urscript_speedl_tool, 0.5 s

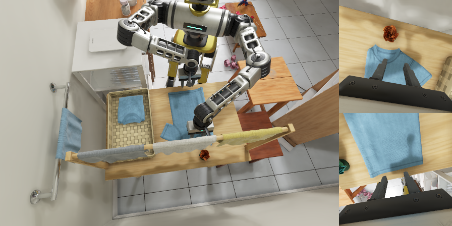R 102 792 507, 0 100 0, -99 0 -12, 45. L 138 791 211, 2 98 -18, -99 0 -12, 45. Base. Camera 885, 0 92 39, 100 0 0

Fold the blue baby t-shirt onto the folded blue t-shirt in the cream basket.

speedl(in_tool([0.002, 0.075, 0.094, 0.00, 0.00, 0.00]), a=5) # right
rq_move(151) # right
speedl(in_tool([-0.019, 0.078, 0.092, 0.01, 0.03, 0.00]), a=5) # left
rq_move(152) # left
set_base([0.000, 0.000, 0.000])
